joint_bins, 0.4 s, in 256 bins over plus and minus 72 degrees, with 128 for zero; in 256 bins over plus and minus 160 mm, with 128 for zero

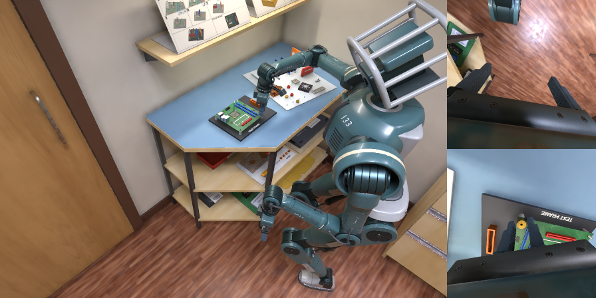R joints 79 55 -78 111 -95 95 -126, 430 -238 858, 0 -1 -100, -2 100 -1, 24. L joints -11 -2 1 126 -2 -115 -2, 290 229 670, 0 0 -100, 0 100 0, 110. Torso joints 301. Base. Camera 274 792 1697, 22 -65 -73, -95 -31 -2

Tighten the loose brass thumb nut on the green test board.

130 128 125 127 129 127 83 55 128 128 128 128 128 128 128 255 129 128 128 128
